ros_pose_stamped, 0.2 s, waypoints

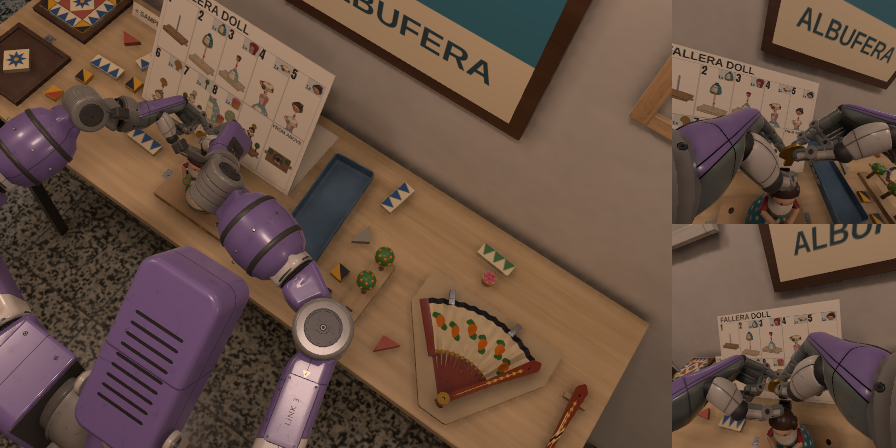R 582 291 225, 7 70 -71, 100 -9 0, 0, tips 15 41 125, 16 56 126, 6 44 67, -10 41 59. L 582 307 199, 9 -76 -65, -99 -13 2, 18, tips 16 -24 124, 15 -70 125, 7 -43 73, -10 -40 66. Base. Camera 65 -292 1383, 40 22 -89, 58 -81 6
right_pose: {position: {x: 0.5819, y: 0.2905, z: 0.2253}, orientation: {x: -0.683, y: -0.623, z: -0.284, w: 0.256}}
right_gripper: {position: 0.0000}
right_thumb: {thumb_x: 0.0150, thumb_y: 0.0414, thumb_z: 0.1247}
right_index: {index_x: 0.0161, index_y: 0.0563, index_z: 0.1255}
right_middle: {middle_x: 0.0062, middle_y: 0.0437, middle_z: 0.0671}
right_ring: {ring_x: -0.0100, ring_y: 0.0412, ring_z: 0.0594}
left_pose: {position: {x: 0.5820, y: 0.3071, z: 0.1985}, orientation: {x: 0.685, y: -0.595, z: 0.310, w: 0.284}}
left_gripper: {position: 0.0178}
left_thumb: {thumb_x: 0.0155, thumb_y: -0.0237, thumb_z: 0.1240}
left_index: {index_x: 0.0152, index_y: -0.0698, index_z: 0.1252}
left_middle: {middle_x: 0.0066, middle_y: -0.0433, middle_z: 0.0729}
left_ring: {ring_x: -0.0098, ring_y: -0.0401, ring_z: 0.0658}
base: {forward: 0.0000, left: 0.0000, turn_left: 0.000}

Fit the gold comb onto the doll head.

right_pose: {position: {x: 0.5818, y: 0.2906, z: 0.2253}, orientation: {x: -0.683, y: -0.623, z: -0.284, w: 0.256}}
right_thumb: {thumb_x: 0.0153, thumb_y: 0.0479, thumb_z: 0.1229}
right_index: {index_x: 0.0172, index_y: 0.0509, index_z: 0.1241}
right_middle: {middle_x: 0.0061, middle_y: 0.0436, middle_z: 0.0668}
right_ring: {ring_x: -0.0100, ring_y: 0.0412, ring_z: 0.0593}
left_pose: {position: {x: 0.5817, y: 0.3106, z: 0.2010}, orientation: {x: 0.685, y: -0.595, z: 0.310, w: 0.284}}
left_gripper: {position: 0.0177}
left_thumb: {thumb_x: 0.0155, thumb_y: -0.0238, thumb_z: 0.1240}
left_index: {index_x: 0.0152, index_y: -0.0694, index_z: 0.1251}
left_middle: {middle_x: 0.0066, middle_y: -0.0435, middle_z: 0.0732}
left_ring: {ring_x: -0.0098, ring_y: -0.0399, ring_z: 0.0655}
